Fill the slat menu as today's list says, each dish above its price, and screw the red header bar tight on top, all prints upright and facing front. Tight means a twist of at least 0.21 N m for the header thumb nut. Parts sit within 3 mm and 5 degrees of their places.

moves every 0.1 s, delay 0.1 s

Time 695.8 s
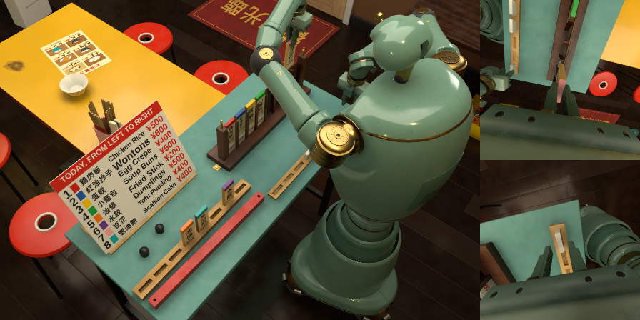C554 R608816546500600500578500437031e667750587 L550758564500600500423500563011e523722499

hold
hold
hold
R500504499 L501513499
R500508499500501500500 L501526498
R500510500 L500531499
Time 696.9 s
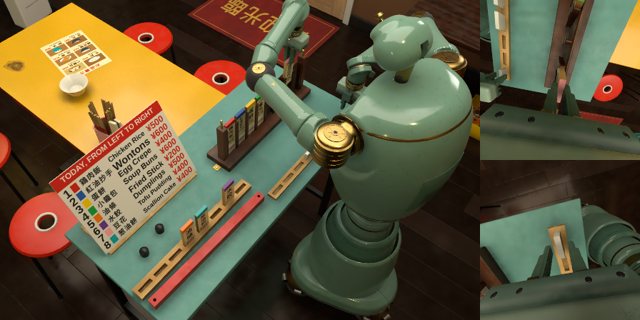C554 R608823546500600500577500436031e666754586 L550784564500600500423500563011e519742499

R501503499 L500517499
hold
hold
R500500500500500500469 L500499499500500500520
hold
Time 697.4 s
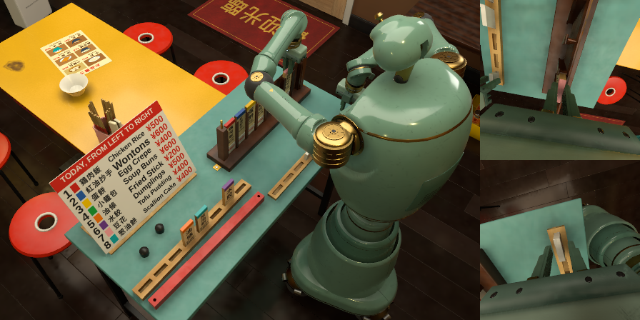C554 R608824546500600500577500436031e666754586 L550790564501600500422500563011e519746498

hold
hold
R500498500 L501498500
R500492500 L501489500
R500486499 L500479497
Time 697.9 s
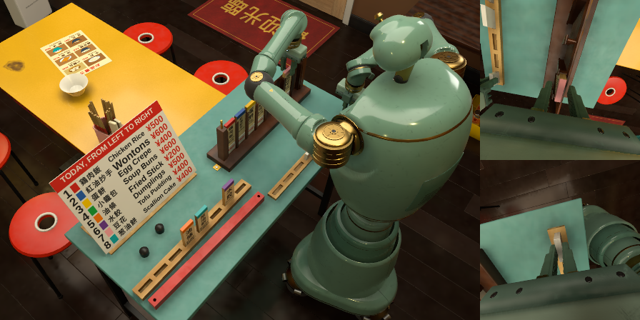C554 R608823546500600500577500436011e666753586 L550789564501600500422501563031e519744499

R499484499 L496479484
R498483500 L491483470
R495482500 L487491458
R492481501 L485497452
R489480501 L484499449e469501463
